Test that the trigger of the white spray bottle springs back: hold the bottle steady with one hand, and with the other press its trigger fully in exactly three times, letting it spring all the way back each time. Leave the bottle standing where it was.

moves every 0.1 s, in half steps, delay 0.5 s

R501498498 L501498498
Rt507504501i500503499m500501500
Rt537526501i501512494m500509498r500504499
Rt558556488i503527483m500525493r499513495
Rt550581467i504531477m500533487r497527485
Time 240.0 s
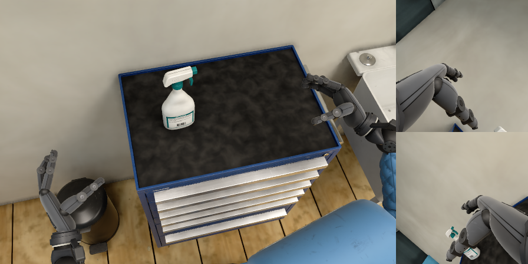C561 R579689380400495496497486599096t517487622i529606624m506607625r482607621e649751307 L436690332542497591585537462096t517513622i529394624m506393625r482393621e463760235

Rt510587454i503523481m500529484r497530480
Rt482563463m500520484
Rt481529484m500509491
Rt489508497m500501499
Rt495496507i500496503m500475517r501488510
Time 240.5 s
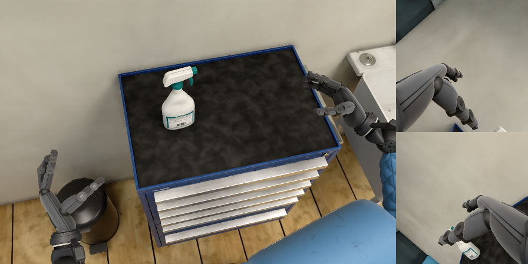C561 R579689380400495496497486599089t555512623i530617618m506619623r482612620e649751307 L436690332542497591585536462096t517513622i529394624m506393625r482393621e463760235

Rt490489514i499488510m500419516r506441521
Rt483483516i498479514m500397475r509403492
Rt477483511i498484510m500426445r507415450
Rt483491504i499491504m500472452r502459441
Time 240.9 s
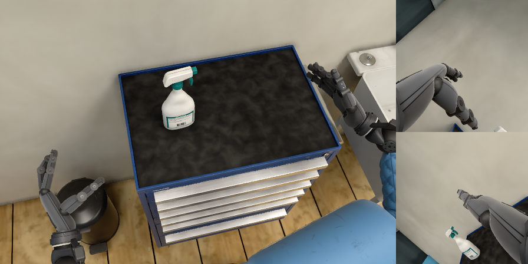C561 R579689380400495496497486599028t565599576i533637603m506650604r478642600e649751307 L436690332542497591585536462096t517513622i529394624m506393625r482393621e463760235

Rt492495501i500498500m500496480r500494465
Rt497496503i500499500m500500493
Rt499498501m500500494 Lr500501500
R492502503501500498500t498498501i500500499 L505494509497502501500t500495502i499506501m500506500r501506500
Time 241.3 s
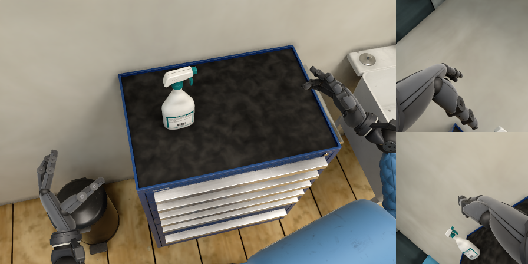C561 R579689380400495496497486599000t553590589i531622615m506568618r485579619e649751307 L436690332542497591585536462096t517513622i529394624m506393625r482393621e463760235

R481510511504498495500t499499499i500503498m500500498 L513490528491508505500t500489502i499511501m500512500r501512500
R467522522506496492500i500504497 L525486554483514507500i499511501m500512500r501512500
R451532532508494488500i501505497 L534482576477518511500t500489500i499512500m500512500r501512500
R444536537509492486500 L539480585474522512500t500490500i499512500m500512500r501512500
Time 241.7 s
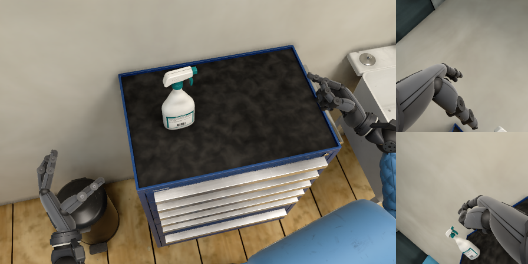C561 R579689380400495496497486599000t537579594i529608623m506540569r487538560e649751307 L436690332542497591585536462096t517513622i529394624m506393625r482393621e463760235

R442538537509494486500 L540480588474524512500t500490500i500504500m500505500r500505500
R443536535510494485500i500504497 L544478588474522512500t500496500i500504500m500505500r500505500
R443536535510494485500i500504497 L544480588472522513500t500497500
R441536534509494486500i500504497 L544482588472522513500t500497500i500502500m500501500r500502500
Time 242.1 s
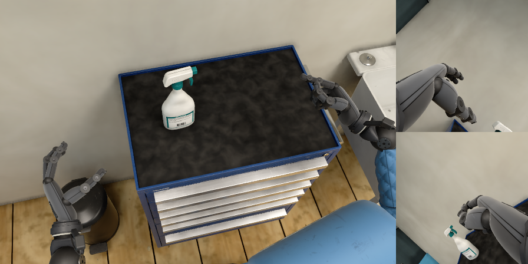C561 R574692382400498494495484598000t535577595i529605624m506540565r487538560e647751310 L439689338548504588581536454082t517503624i528405625m506404625r483404621e455757241

R440534531507494486500i500504497 L544484588474522512500t501482498i499509499m500505499e473424602
R439532530509494486500i500504497 L549484588474522512500t500499500i500501500m500501500e494430608
R437532529509494486500i500504497 L552486590474522512500e510430612
R436532527510494485500i500504497 L553490588474522512500e525430610
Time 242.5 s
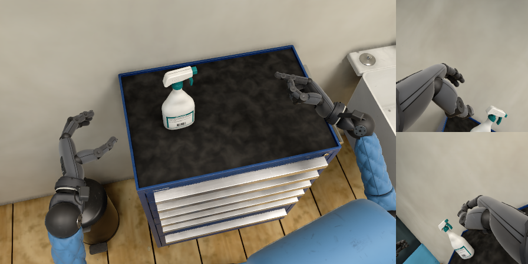C561 R561701391401510489487478597000t535577594i529606623m506540565r487538560e641750318 L448686358561525575568532434062t517492624i527414625m506413625r484414621e436744258

R434528521510494485500i500504497 L556494587474524512500i500498500
R437522516509494486500i500504497 L558498577477522511500
R443516508507496490500i500504497 L555506562480518510500
R455508501506498492500i500504497 L546510542485514508500
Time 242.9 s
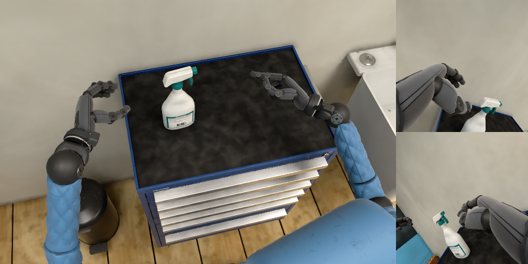C561 R547709398403521485479473594000t535577594i529606623m506540565r487538560e632747325 L457684378569546557553521418046t518482623i527421624m506418624r484416621e429727280

R469502496503498493500i500504497 L535510524490510506500
R483498494i500504497 L522508509494504504500
Ri500504497
Ri500504497 L504498497500500500500
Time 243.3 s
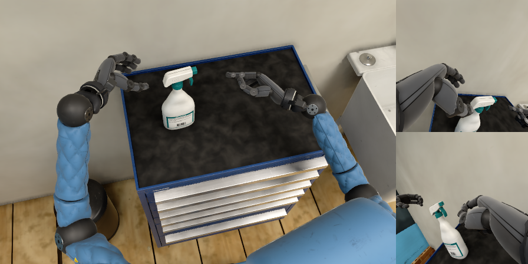C561 R532717404407533481471469591000t535577594i529606623m506540565r487538560e622744332 L468684397572561534537508407057t517490624i527417625m506417625r484416621e436712302

Ri500504497
Ri500504497
Ri500504497
Ri500504497
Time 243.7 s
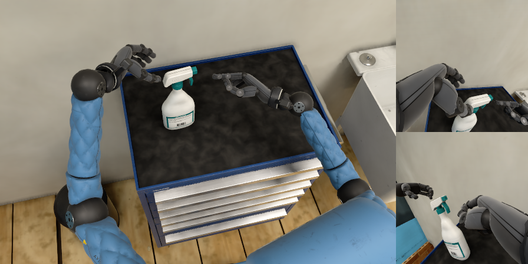C561 R525719404409537480468468589000t535577594i529606623m506540565r487538560e618742335 L475687403571567522529500404057t517490624i527417625m506417625r484416621e441706310

R503494495i500504497 L503494495
Ri500503497
hold
Ri500502498
hold
L504500500t500497500i500503500m500503500r500503500
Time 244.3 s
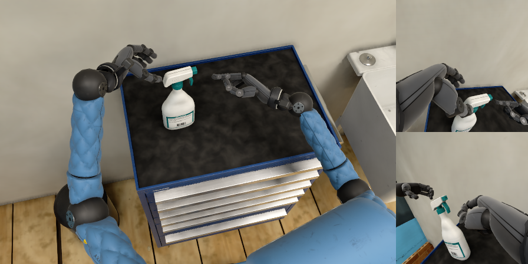C561 R525719404409537481468468589000t535577594i529607623m506540565r487538560e618742334 L476687403571567522529500404057t517490624i527417625m506417625r484416621e441706310

R497498496 L514510502t500496500i500505500m500505500r500505500
R491498496 L527522504t500496500m500505500
R484498492 L538532509t500496500i500505500m500505500r500505500
R480498490 L543536512t500496500i500505500m500504500r500505500
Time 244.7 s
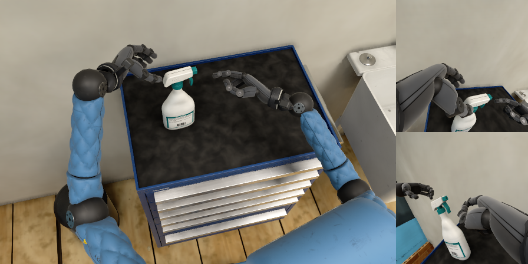C561 R525718403409537481468468589000t535577594i529610621m506540565r487538560e618742334 L476686403571567522529500404057t517490624i527417625m506417625r484416621e441706310

R478498490 L544536510t500496500m500503500
R478498490e493494505 L539530508t500496500i500505500m500505500r500505500
R478498490e498490508 L529522505t500496500i499505500m500505500r500505500
R479498492e498490508 L517514502t500495500i499505500m500505500r500505500
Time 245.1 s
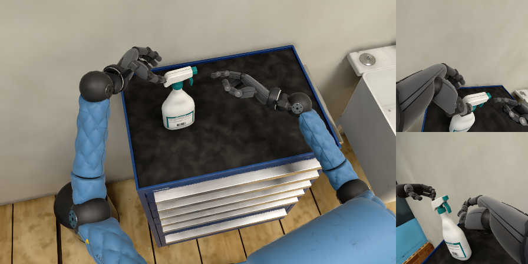C561 R523718403409537481468468589000t535577594i530610621m506540565r487538560e617742334 L480690404571567522529500404049t517486624i526421625m506421625r485421621e442708310

R482496491e497492507 L509506500t500495500i499506500m500505500r500505500
R486498493e498494508 Lt500495500i499506500m500505500r500505500
R489498495e497496505 Lt500495500i499506500m500505500r500505500
R495498496 Lt500494500i499506500m500505500r500505500
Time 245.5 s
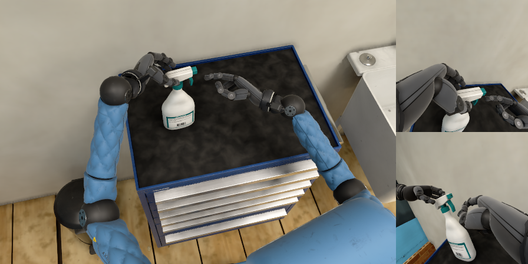C561 R518719401409537481468468589000t535577594i530610621m506540565r487538560e615742335 L488698407571567522529500404038t517482624i526427625m506427625r485427621e446713311

R498496495 Lt500494500i500501500m500505500r500505500
L502496496500502500500t500499500m500503500r500505500
Lt501482495i499511497m500504498r500503499
Lt503466486i498520492m500509495r500506498
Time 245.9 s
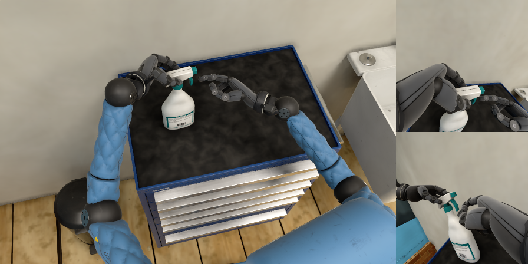C561 R514719400409537481468468589000t535577594i530610621m506540565r487538560e615741336 L490700407571567522529500404026t517476624i525434625m506433625r486433621e448714311

Lt505457478i498525489m500512494r501507497
Lt506458479
Lt506458479i498525489m500513495
hold
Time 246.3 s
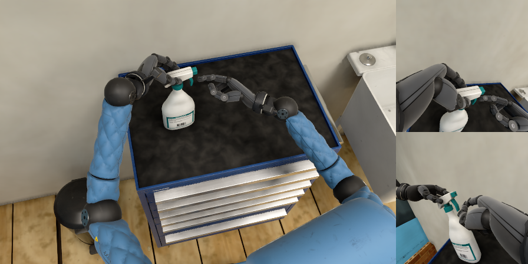C561 R514719400409537481468468589000t535577594i530610621m506540565r487538560e615741336 L490700407571567521529500404021t517474625i525436625m506437625r486437622e448714311

R497496496 L502498496
R486496493 L502504496
R473496487e488492506 L504510497
R465500481e495488511 L508512497
R467502482e497488510 L512510497
R469500481e494490508 L519510498
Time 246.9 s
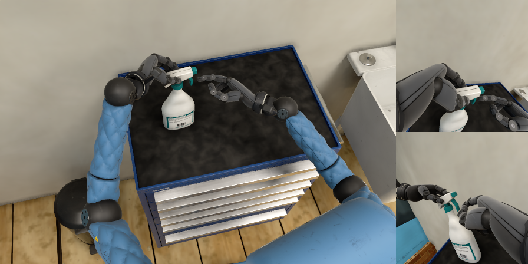C561 R514719400409537481468468589000t535577594i530610621m506540565r487538560e615741336 L490700407571567521528500404017t517471624i525438625m506437625r486437621e448714311

R477498482503498499500i500498501e494490508 L520510496
R481496484i500497501e494492508 L520510496
Ri500496501
Ri499495502
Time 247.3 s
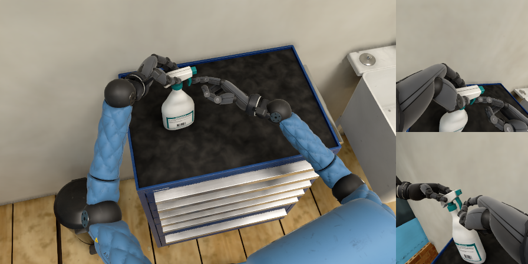C561 R508719398409537482469469590000t535577594i530611620m506540565r487538560e613739337 L489700407571567522529501404017t517471624i525438625m506437624r486438621e448715311

R487490485
hold
R492490489i499493503 L517510497i498526489r500505498
R510488498 L510510498
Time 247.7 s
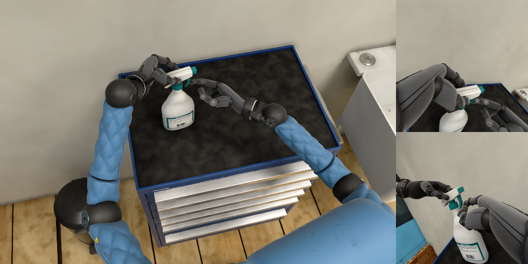C561 R506720397408537484472468591000t535577594i530613619m506540565r487538560e614739337 L490700407571567523530501405017t517471624i525438625m506437624r486438621e448715311

R525486508i499493502 L504510500
R531486509 L503510499
R527490504i499495502 L503510499
R518496504i500502499
R504498500i500504499
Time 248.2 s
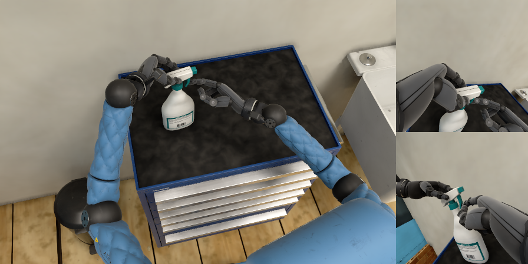C561 R506720397408537484472469591000t535577594i530612620m506540565r487538560e614739337 L490700407571567523530501405017t517471624i525438625m506438624r486438621e448715311

R489498495
R478498490 L505510498
R470500483 L510510498
R469502481 L514510498
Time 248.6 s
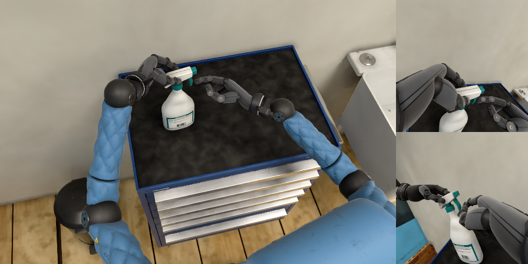C561 R512719399409538482469468589000t535577594i529606622m506540565r487538560e618737339 L489700407571566522529501404017t517471624i525437625m506437624r486438621e447715311

R470500479 L517510497
R474498481i500499500 L519510498
R479496483
R486494487i500497501
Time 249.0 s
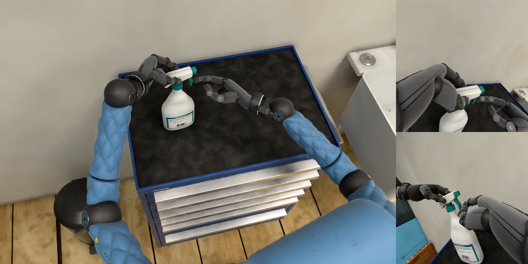C561 R510719399409538481468468589000t535577594i529610621m506540565r487538560e617737339 L489700407571566522529501404017t517471624i525438625m506437624r486438621e448715311

R505488498 L512510497
R525486508i500496502 L505510498
R533486509i500496502 L503510499
R528490507 L503510499
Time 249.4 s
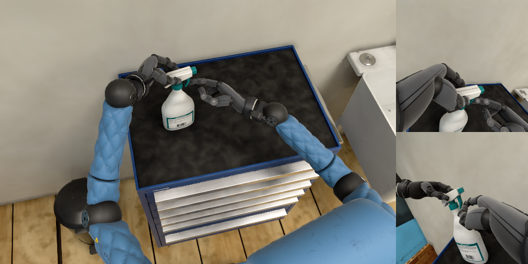C561 R506720397409537484471468590000t535577594i530612620m506540565r487538560e614739338 L490700407571567523530501404017t517471623i525437625m506437624r486438620e448715311

R518496504i500500499
R504498500
R489498495i500502499 L504510497497500501500
R478498490 L505510498
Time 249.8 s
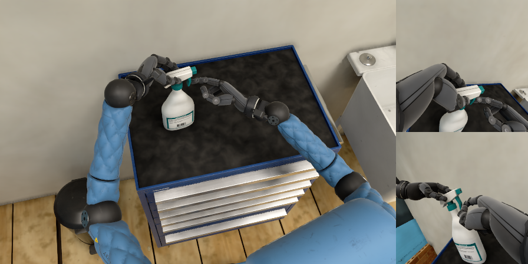C561 R509719399409537483471468590000t535577594i530611620m506540565r487538560e616738338 L489700407571567522529501404017t517471624i525437625m506437624r486438620e448715311

R470500483 L510510498
R468502480 L514510498
R470500479 L519510498
R476498482 L519510498
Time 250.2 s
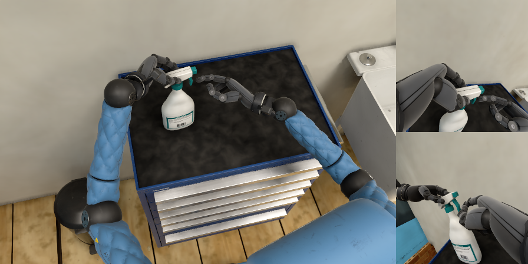C561 R513719400409538482469468589000t535577594i529609621m506540565r487538560e619737339 L489700407571566522529501404017t517471624i525437625m506437624r486438620e448715311

R481496484
Ri500497502
hold
Ri499495502
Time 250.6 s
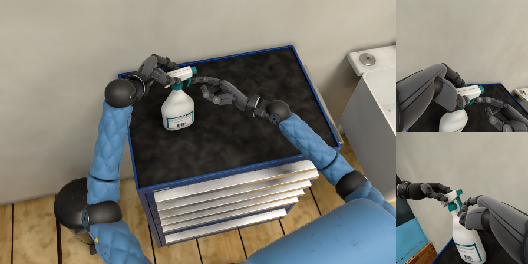C561 R508719398409538483470468590000t535577594i530611620m506540565r487538560e615738339 L490700407571567523530501404017t517471624i525437625m506437624r486438620e448715311

R490490489
R508488497i499494502 L512510499
R526486506 L505510498
R531486509 L503510499
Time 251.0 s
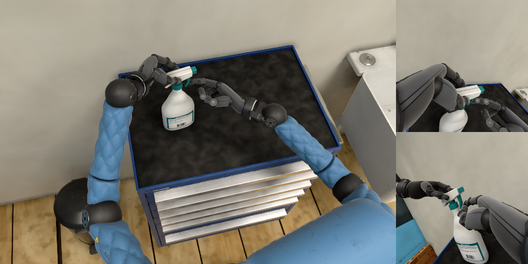C561 R506720397408537484472468591000t535577594i530613619m506540565r487538560e613739337 L490700407571567523530501405017t517471623i525437625m506437624r486438620e448715311

R530492506 L503510499
R539498510i500501500
R547496509i500503499 L503508499t503469488i498519493m500509497r500503499
R554494504 L503502499t501491498i500506499m500503499r500501500
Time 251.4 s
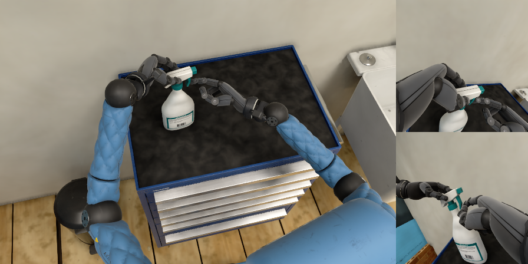C561 R508720398409537483471469590000t535577594i530611620m506540565r487538560e614739338 L489700407571567522529501404017t517471624i525438625m506437624r486438620e448715311

R559492497 L503498499t500501500i500499500m500499500r500499500
R560490491 L504498497t500501500i500499500m500499500r500499500
R558486486e550494489 Lt500501500i500498500m500498500r500498500
R550486480 L502496496i500498500m500497500r500497500
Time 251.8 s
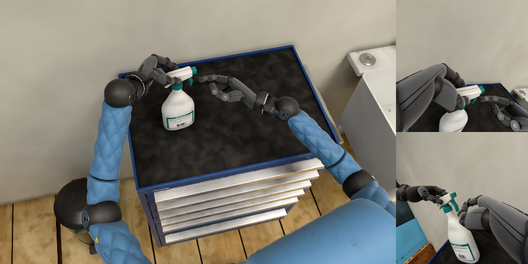C561 R516718401409538482469468589000t535577594i529608622m506540565r487538560e620737339 L489700407571566522529501404017t517471624i525437625m506437624r486438620e448715311

R539488479 L500494496t500505499i501494499m500493499r499494500
R527490482 L492488494t500509499i501489499m500489500r499489500
R515492487 L479480492t500513499i501486499m500485500r499485500
R506494492 L466468488t500514500i501484500m500484500r498483500
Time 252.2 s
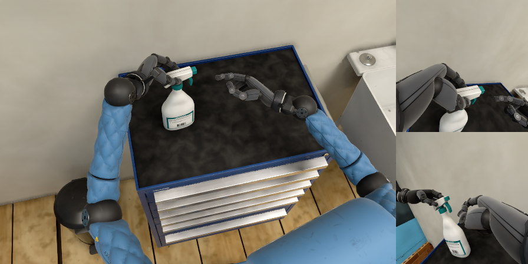C561 R528717400409538482469468589000t535577594i530610621m506540565r487538560e630737337 L489700407571567521529500404022t517474624i525436625m506436625r486436621e448714311

L458456482t500515500i501484500m500484500r498483500
L451450477m500490500r499490500
L450448474
L450446471r500499500
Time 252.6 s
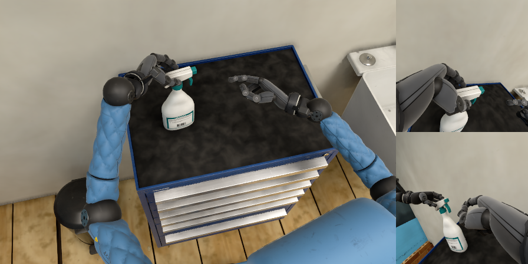C561 R536715397409538482469468589000t535577594i530610621m506540565r487538560e639736335 L488698407571567521529500404037t517481623i526427624m506426624r485427621e447714311

L454450471
L466460475
L476472482
L490484489
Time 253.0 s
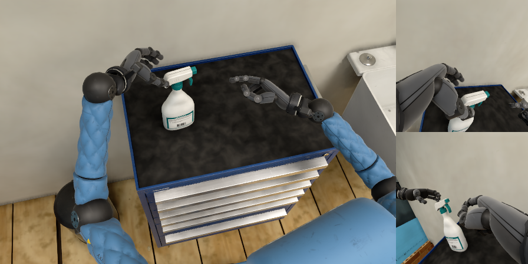C561 R537715396409538481468468589000t535577594i530610621m506540565r487538560e640736334 L479689403571567521529500404071t517497623i528410624m506409624r483409621e443709310

L498494495
hold
hold
hold
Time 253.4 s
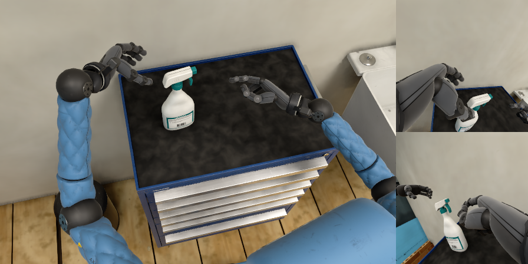C561 R537715396409538481468468589000t535577594i530610621m506540565r487538560e640736334 L469680398571567521529500404073t517498623i528409624m506409624r483409621e438704308

hold
hold
hold
hold
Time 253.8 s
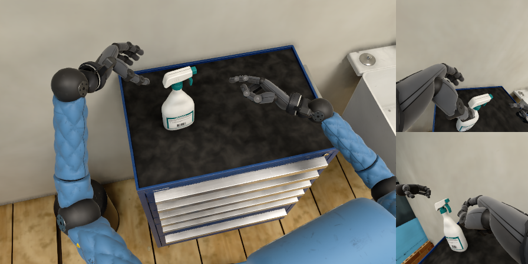C561 R537715396409538481468468589000t535577594i530610621m506540565r487538560e640736334 L468679397571567521529500404073t517498623i528409624m506409624r483409621e438703308

hold
hold
hold
hold
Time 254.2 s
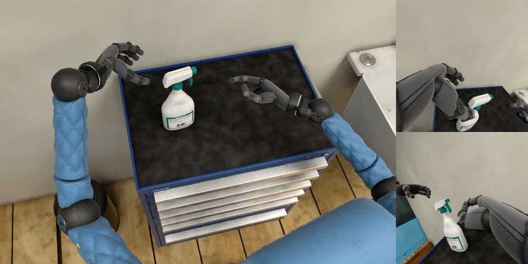C561 R536715396409538481468468589000t535577594i530610621m506540565r487538560e640736334 L468679397571567521529500404073t517498623i528409624m506409624r483409621e438703308

done
